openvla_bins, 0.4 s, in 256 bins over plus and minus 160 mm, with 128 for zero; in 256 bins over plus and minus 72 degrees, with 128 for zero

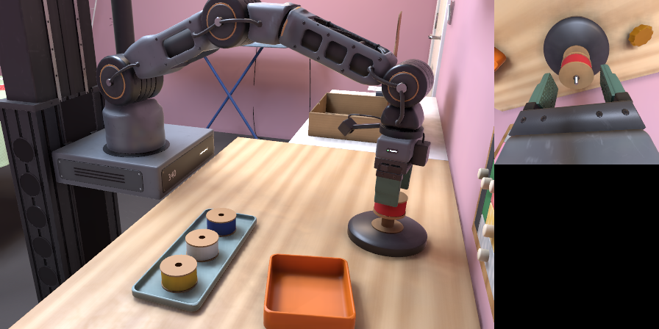R 257 43 786, -1 93 37, 51 -32 80, 72. Base. Camera 426, 0 -93 -37

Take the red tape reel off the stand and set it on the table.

128 140 133 128 128 128 196 128 128 128
